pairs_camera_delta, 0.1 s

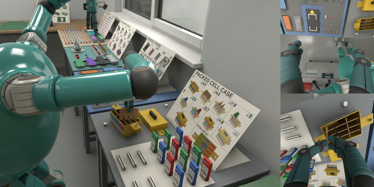R -50 67 1060, -7 87 50, -20 -50 84, 0, tips 0 -7 145, 12 7 146, -12 7 146. L -253 -341 1251, -4 89 46, 38 44 -81, 126, tips 0 75 145, 12 -74 147, -12 -74 147. Base. Camera 696, 5 -88 -46

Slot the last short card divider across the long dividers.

R: position x=-4 y=-12 z=+26 rotation rx=+1.5 ry=-7.8 rz=-4.3 thumb thumb_x=+0 thumb_y=+15 thumb_z=-7 index index_x=+0 index_y=-11 index_z=-5 middle middle_x=+0 middle_y=-12 middle_z=-5 | L: position x=+0 y=+0 z=+0
